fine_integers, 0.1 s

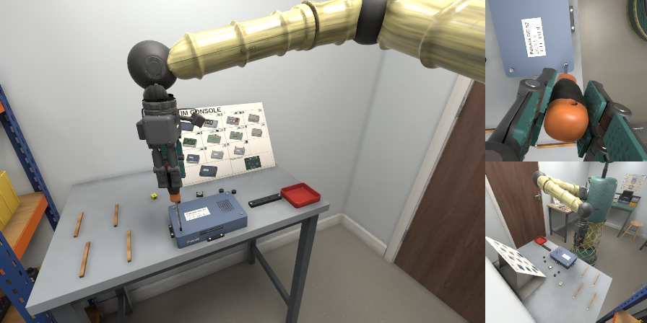R 736 -132 215, 0 -1 -100, -68 74 0, 31. Base. Camera 329 110 472, 57 -70 -44, -77 -63 1
73593,-13226,21545,11345,-29204,135,3084,0,0,0

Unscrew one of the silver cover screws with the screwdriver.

73653,-13181,21714,9929,-29710,120,2161,-1,0,-1
